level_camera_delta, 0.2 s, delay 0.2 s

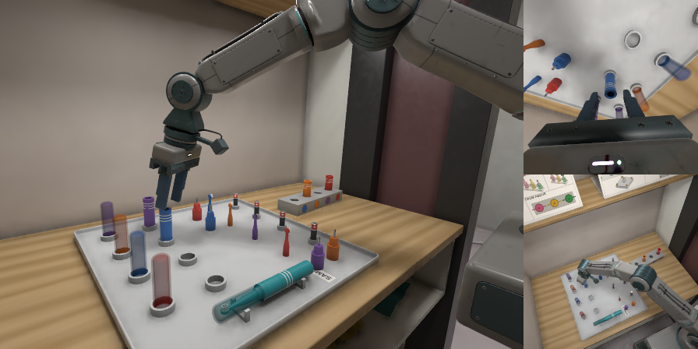R -190 177 560, -23 97 6, -25 0 -97, 45. Base. Camera 284, 1 21 98, 100 -3 0

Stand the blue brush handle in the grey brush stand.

R495521501 B500500500
